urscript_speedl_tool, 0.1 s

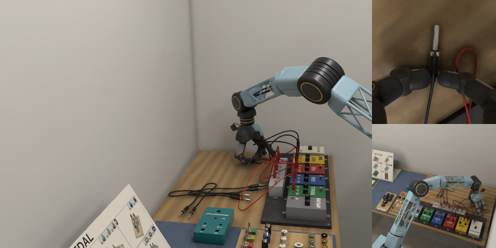R 245 711 1896, 10 99 9, 81 -13 56, 7, tips 0 -16 158, 30 100 174, 0 14 160, -30 101 174. Base. Camera 722, -1 27 96, 100 5 0

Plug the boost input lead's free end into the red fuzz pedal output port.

speedl(in_tool([0.000, 0.000, 0.000, 0.00, 0.00, 0.00]), a=5)
rq_move(242)
set_thumb([0.000, 0.000, 0.000])
set_index([0.000, 0.000, 0.000])
set_middle([0.000, 0.000, 0.000])
set_ring([0.000, 0.015, 0.003])
set_base([0.000, 0.000, 0.00])
